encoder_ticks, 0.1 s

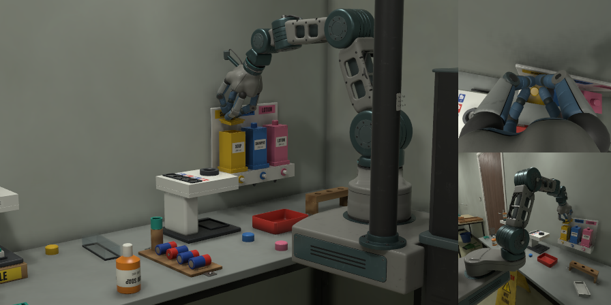R joints 56 -53 15 89 0 38 125, 705 -161 309, 63 -3 -78, -48 -80 -36, 14, tips 0 -9 156, 13 0 157, 0 24 157, -25 0 157. Torso joints 565. Base. Camera -803 1274 528, 71 -68 -16, -69 -72 -1
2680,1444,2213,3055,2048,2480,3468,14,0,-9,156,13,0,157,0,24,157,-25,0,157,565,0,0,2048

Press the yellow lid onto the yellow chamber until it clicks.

2680,1444,2213,3056,2049,2480,3468,0,0,-8,155,11,0,155,0,20,155,-21,0,155,565,0,0,2048
